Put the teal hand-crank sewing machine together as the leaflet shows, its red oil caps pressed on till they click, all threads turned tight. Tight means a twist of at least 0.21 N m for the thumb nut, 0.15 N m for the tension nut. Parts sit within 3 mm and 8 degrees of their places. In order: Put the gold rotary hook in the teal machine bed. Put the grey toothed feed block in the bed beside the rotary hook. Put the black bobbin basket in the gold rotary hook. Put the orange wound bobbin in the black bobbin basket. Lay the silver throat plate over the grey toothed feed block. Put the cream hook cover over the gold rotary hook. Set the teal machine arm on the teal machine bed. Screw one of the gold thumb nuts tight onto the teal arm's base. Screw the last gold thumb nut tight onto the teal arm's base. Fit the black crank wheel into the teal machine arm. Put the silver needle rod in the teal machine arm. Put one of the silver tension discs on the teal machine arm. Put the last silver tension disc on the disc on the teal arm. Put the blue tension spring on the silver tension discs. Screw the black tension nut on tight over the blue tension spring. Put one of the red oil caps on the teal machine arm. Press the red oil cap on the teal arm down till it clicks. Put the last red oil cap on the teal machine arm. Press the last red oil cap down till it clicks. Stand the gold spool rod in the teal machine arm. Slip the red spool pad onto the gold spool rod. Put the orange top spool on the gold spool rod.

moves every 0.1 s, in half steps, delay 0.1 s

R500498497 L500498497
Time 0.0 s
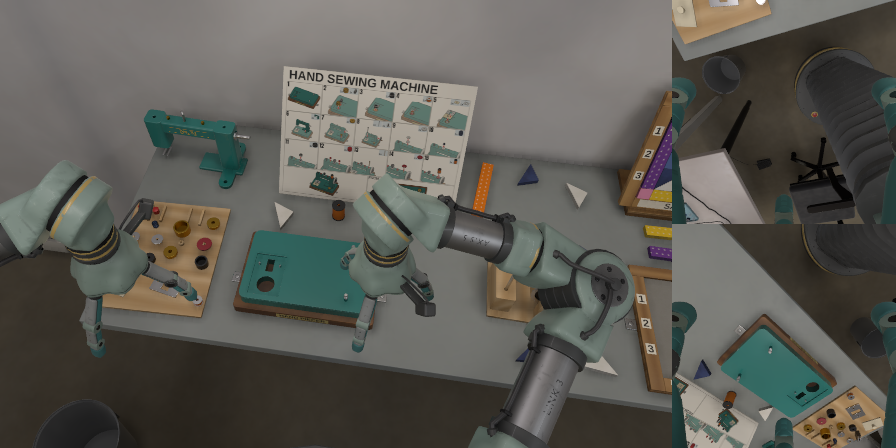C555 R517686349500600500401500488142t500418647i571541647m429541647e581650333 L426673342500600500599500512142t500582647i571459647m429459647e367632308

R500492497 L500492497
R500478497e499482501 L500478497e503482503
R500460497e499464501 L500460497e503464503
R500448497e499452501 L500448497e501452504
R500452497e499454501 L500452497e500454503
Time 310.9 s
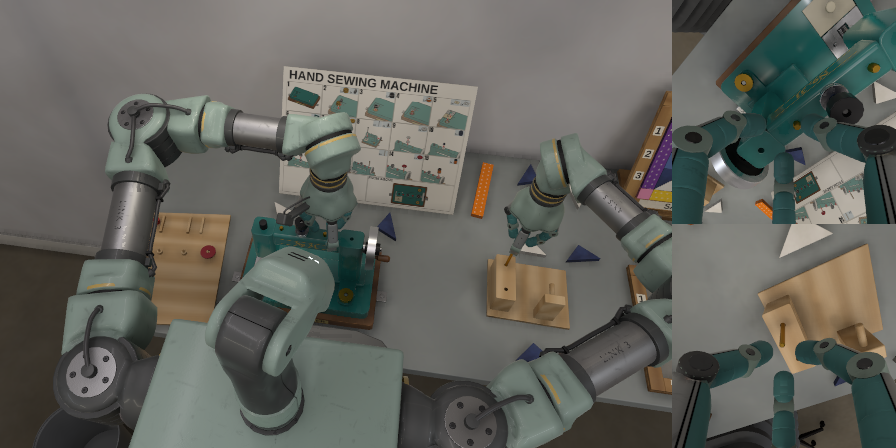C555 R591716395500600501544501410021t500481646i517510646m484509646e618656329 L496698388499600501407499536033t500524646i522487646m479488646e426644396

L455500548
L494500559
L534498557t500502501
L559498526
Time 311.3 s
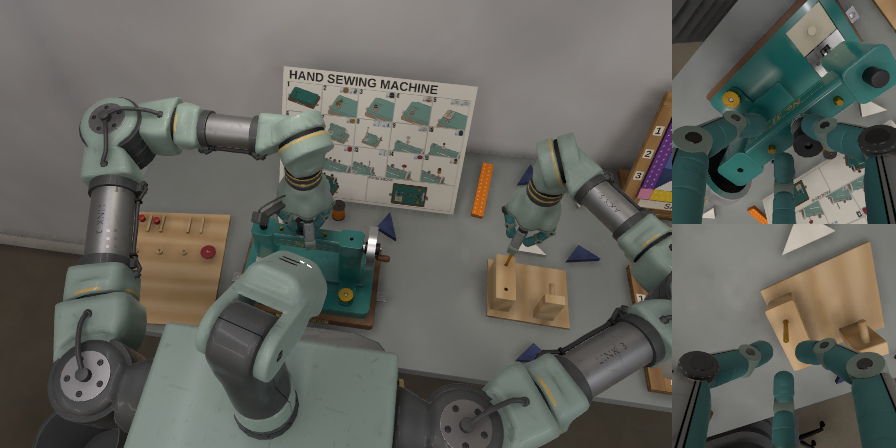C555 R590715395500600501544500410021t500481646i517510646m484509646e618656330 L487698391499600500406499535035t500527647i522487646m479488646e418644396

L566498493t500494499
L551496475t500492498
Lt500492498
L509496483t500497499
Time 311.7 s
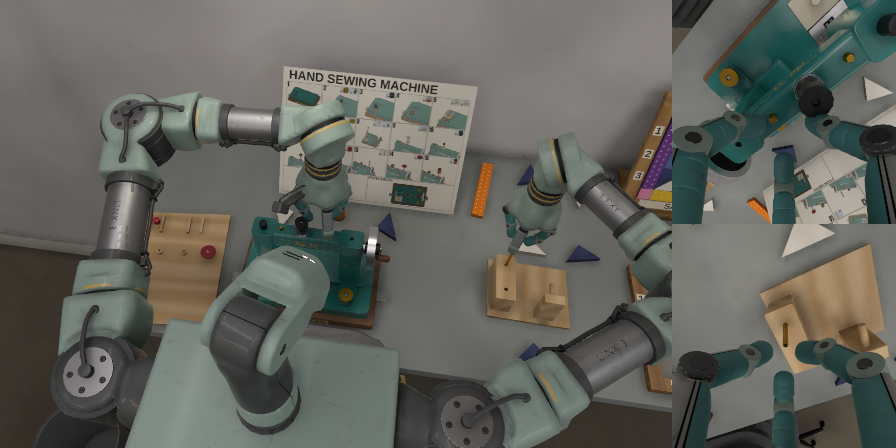C555 R591716396500600500544500410021t500481646i517510646m484509646e618656330 L496698395499600500407499535034t500526647i522487646m479488646e426643396

Lt500501500
hold
hold
hold
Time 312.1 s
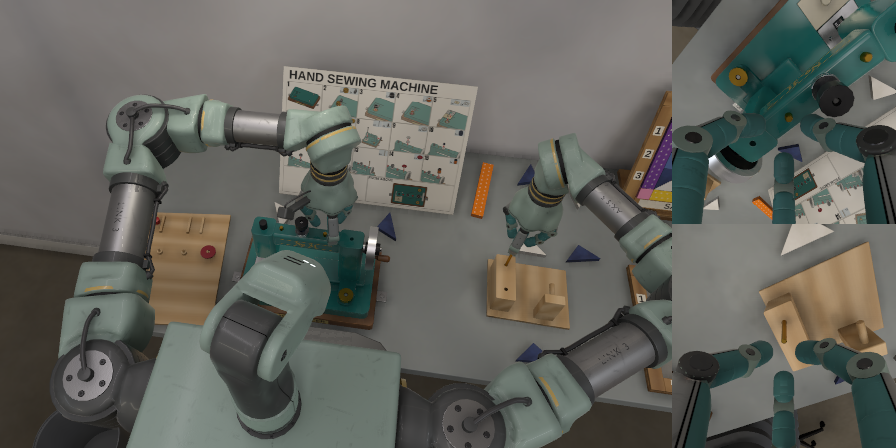C555 R590715395500600501544501410021t500481646i517510646m484509646e618656330 L497698393499600500407499536033t500524646i522487646m479488646e428644396

hold
L492496475
L480496455
L459496456
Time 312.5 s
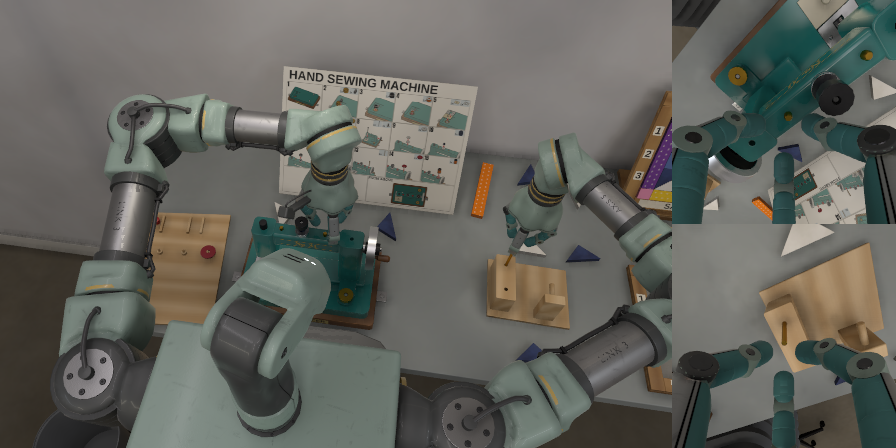C555 R591716395500600500544501410021t500481646i517510646m484509646e618656330 L498698392499600500407499536034t500525647i522487646m479488646e428644396

L441498477
L441498514
L455498542
L491498557
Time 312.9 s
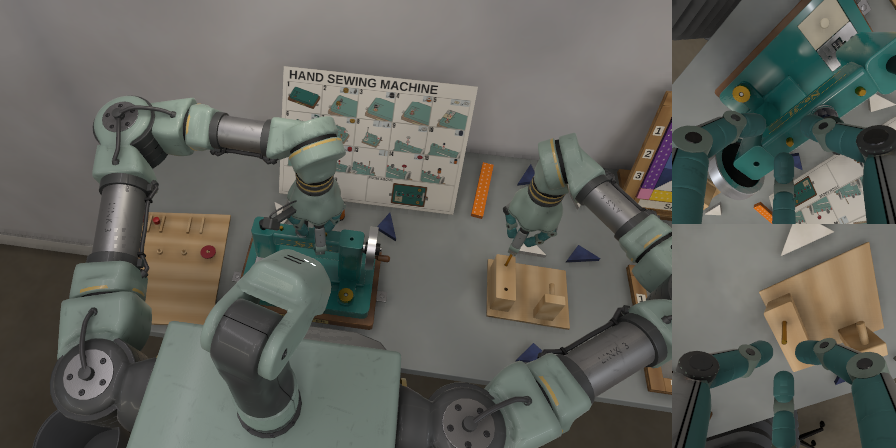C555 R591715395500600501544501410021t500481646i517510646m484509646e618656330 L490698388499600500407499536030t500520645i522487646m479488646e419644396

L527498558t500507502
L555498541t500507502
L566502507t500496499
L554500480t500491498
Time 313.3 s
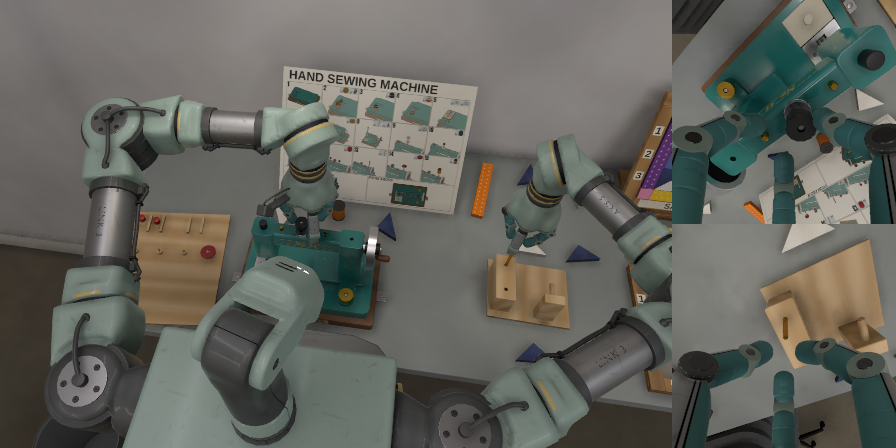C555 R590715395500600501544501410021t500481646i517510646m484509646e618656330 L490698395499600500406499534040t500534649i522487646m479488646e421644396

Lt500490498
Lt500492498
Lt500497499
Lt500499500
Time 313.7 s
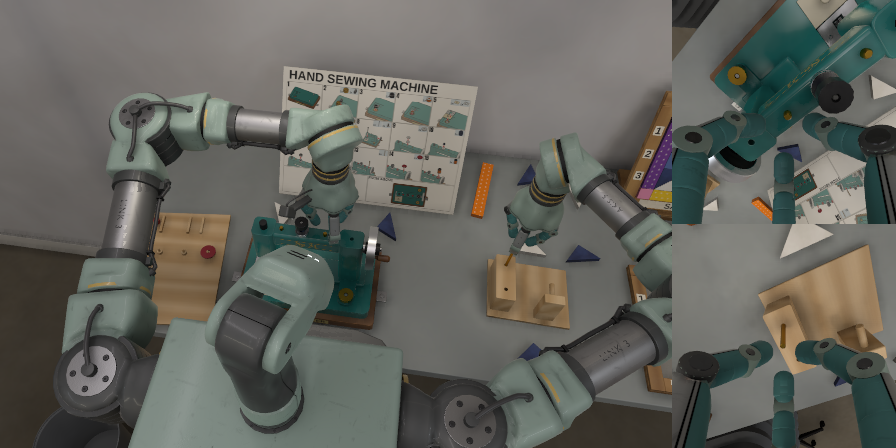C555 R591716395500600501544501410021t500481646i517510646m484509646e618656329 L498698393499600500407499536034t500525647i522487646m479488646e428643396

Lt500501500
hold
Lt500501500
L500498497
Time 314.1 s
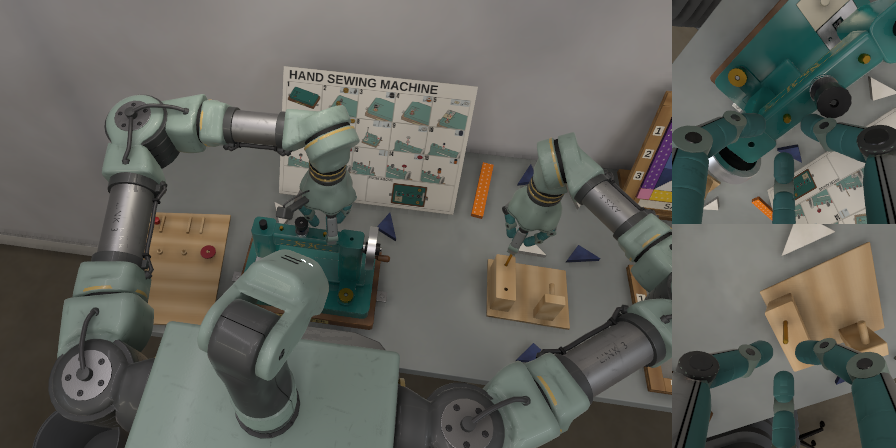C555 R590716395500600500544500410022t500481646i517510646m484509646e618656330 L497698393499600500407499535033t500524646i522487646m479488646e427644396

hold
hold
L497498500
hold
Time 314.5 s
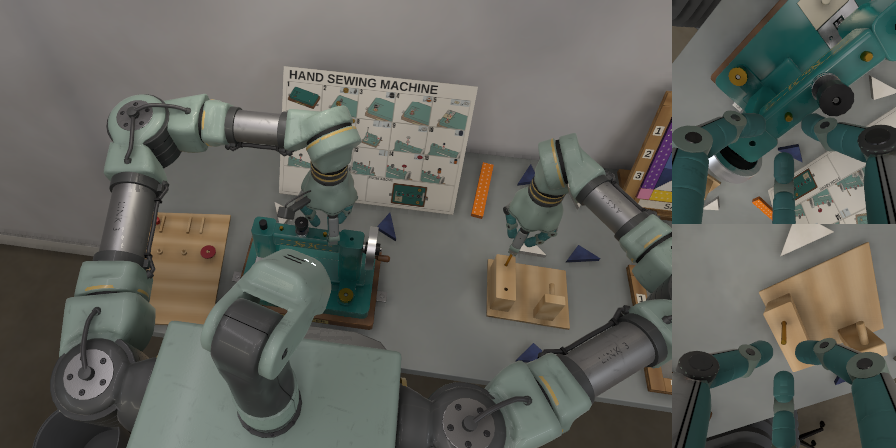C555 R591716395500600501544501410021t500481646i517510646m484509646e618656330 L497698393499600500407499536034t500525646i522487646m479488646e427644396

hold
hold
hold
L492498472
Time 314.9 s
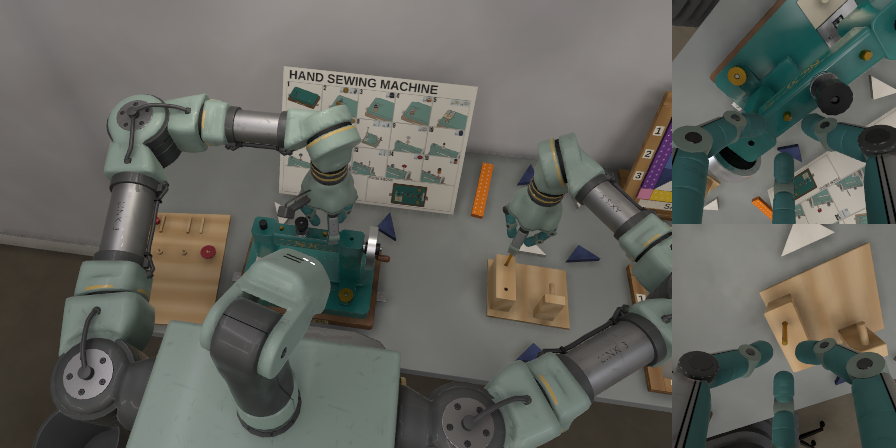C555 R591716395500600500544501410022t500481646i517510646m484509646e618656330 L497698393499600500407499536034t500525646i522487646m479488646e428644396

L482498453
L458498455
L438498477
L436496515
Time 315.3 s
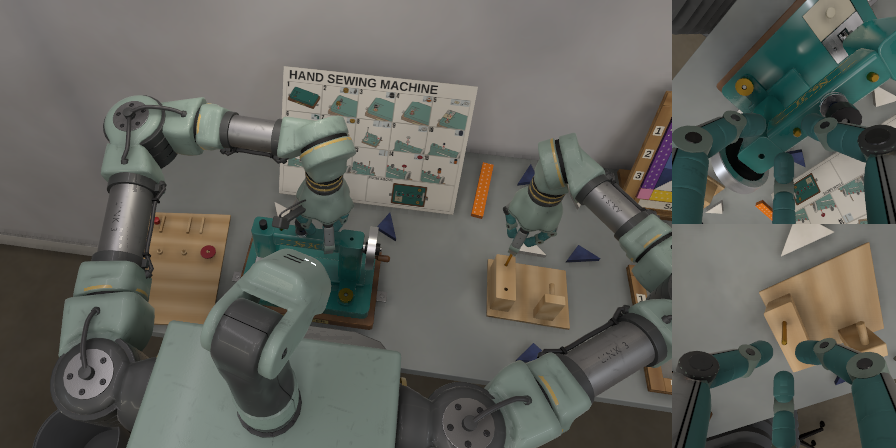C555 R591716395500600500544501410022t500481646i517510646m484509646e618656330 L494698388499600501407499536034t500525646i522487646m479488646e426644396

L453498547
L491498562
L531498562t500505502
L562498540t500502501
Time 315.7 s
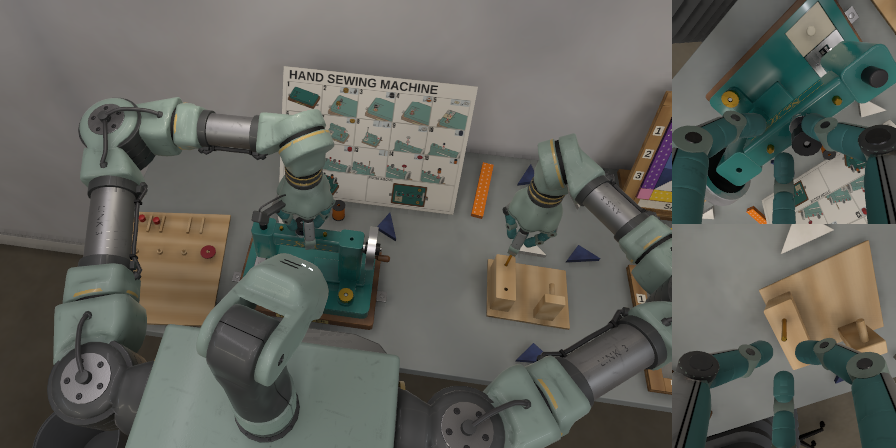C555 R590715394500600501544501410021t500481646i517510646m484509646e618656330 L487698392499600500406499535036t500529647i522487646m479488646e418644396

L572500496t500495499
L550498451t500493498
L510496428
L465494439
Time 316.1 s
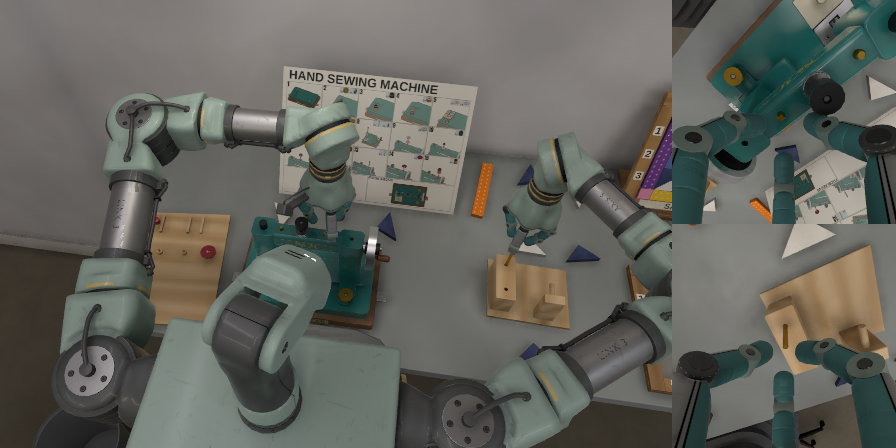C555 R591716396500600500544500410022t500481646i517510646m484509646e618656330 L497699393499600500407499535034t500526647i522487646m479488646e427644396

L434496470
L436498515
L453500547t500497500i497502500m503502500
L470502549t500499500i497502499m503502499
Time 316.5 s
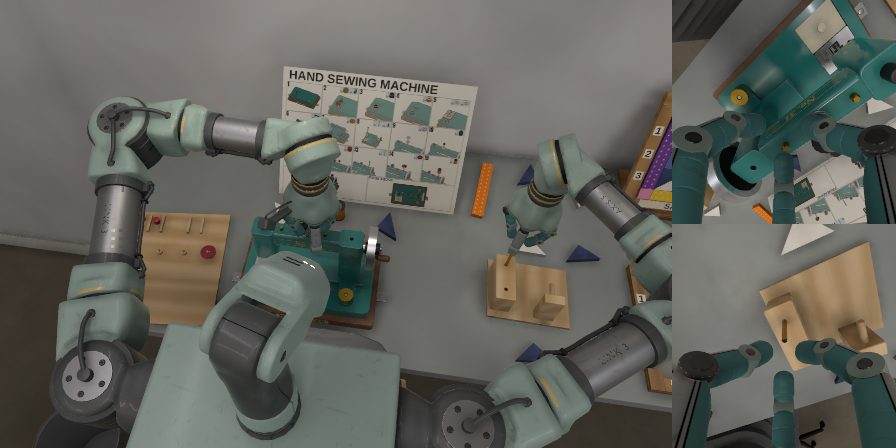C555 R590715395500600501544501410022t500481646i517510646m484509646e618656330 L489698388500600500407499536032t500523646i522487646m479488646e421644396

L479500541t500495498i491505496m509505496
L487500532t500490496i485509493m515509493
Lt500483493i481511490m519511490
Lt500484493m514512491
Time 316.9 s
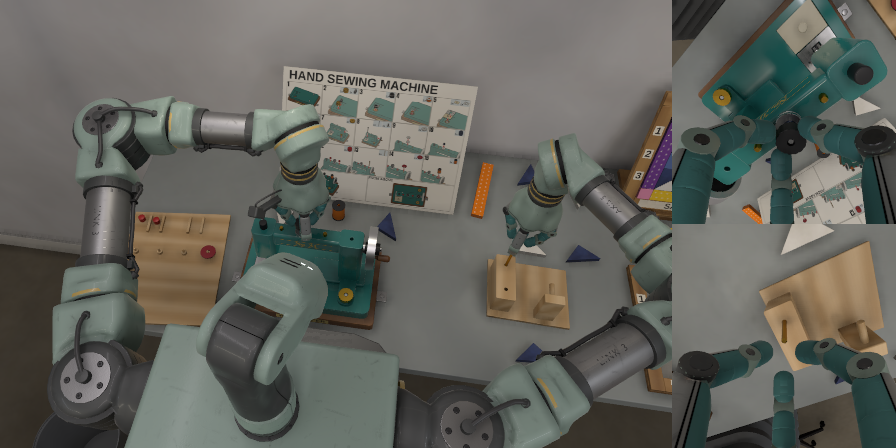C555 R591716395500600500544500410022t500481646i517510646m484509646e618656330 L485699394499600499406499535018t500520645i512493642m489489643e416644396

L497498503501506499500m511514492
L499498504501534499500t500485493m510515492
L499498504501568499500i488507493
L499498504501594499500m510516492
